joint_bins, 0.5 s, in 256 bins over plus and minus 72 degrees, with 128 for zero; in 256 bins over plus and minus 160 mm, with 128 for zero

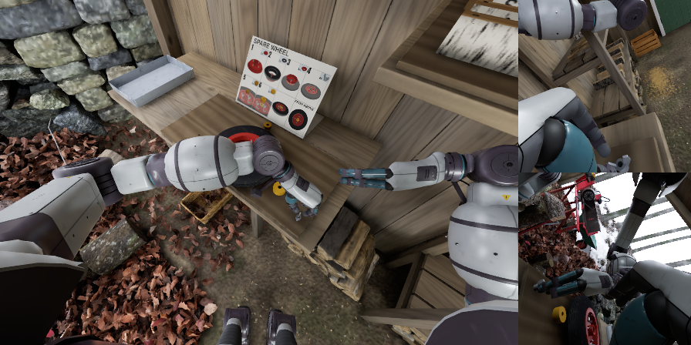R joints 5 31 19 123 -78 92 80, 450 -259 1051, 52 51 -69, -43 85 30, 119, tips 21 -14 152, 30 130 154, 6 130 155. L joints 57 33 -77 117 74 -58 -32, 391 -111 901, -1 -8 -100, 27 96 -8, 3, tips 21 -41 153, 24 -75 154, 9 -54 93. Torso joints 559. Base. Head 5 56. Camera 111 6 1527, 56 5 -83, 9 -100 0

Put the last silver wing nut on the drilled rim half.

128 128 128 128 128 128 128 255 128 128 128 128 128 128 128 128 128 126 128 128 127 127 130 127 4 128 126 128 128 128 128 128 128 128 128 128 128 128 128 128
